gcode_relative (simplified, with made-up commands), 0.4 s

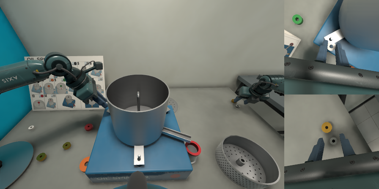R 595 -590 45, 43 -16 -89, -35 -94 1, 40. L 477 142 163, 16 -43 -89, -94 -34 -1, 20. Base. Head -2 38. Camera 116 -3 486, 79 -3 -62, -3 -100 0

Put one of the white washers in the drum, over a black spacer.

T2 G91 G1 X4.6 Y-11.6 Z-4.0 A0.0 B0.0 C0.0 S14.3
